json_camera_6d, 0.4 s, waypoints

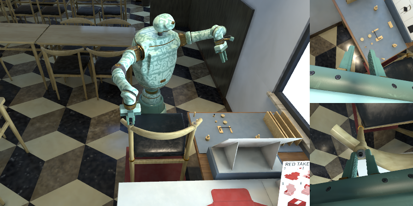R -139 110 1249, -4 76 64, 99 -6 14, 19. L 503 -313 1572, 36 87 33, -59 49 -64, 32. Base. Camera 1976, 5 -76 -65
{"right": {"position": [-0.139, 0.110, 1.249], "rotation": [-0.149, -0.642, 0.752, 0.988, -0.064, 0.141], "gripper": 0.019}, "left": {"position": [0.503, -0.313, 1.572], "rotation": [0.720, -0.032, -0.694, -0.593, 0.492, -0.638], "gripper": 0.032}, "base": [0.000, 0.000, 0.000]}

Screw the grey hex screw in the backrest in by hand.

{"right": {"position": [-0.139, 0.109, 1.249], "rotation": [-0.848, -0.373, 0.377, 0.528, -0.529, 0.664], "gripper": 0.019}, "left": {"position": [0.504, -0.313, 1.572], "rotation": [0.718, -0.029, -0.695, -0.594, 0.494, -0.635], "gripper": 0.032}, "base": [0.000, -0.001, 0.000]}
